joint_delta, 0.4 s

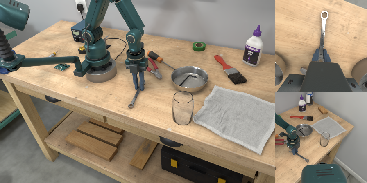R joints 7 24 128 0 29 80, 218 -65 13, 0 0 -100, -100 -5 0, 14. Camera 557 -785 640, -34 70 -63, 93 36 -10

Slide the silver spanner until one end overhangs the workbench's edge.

R600619264497615319486
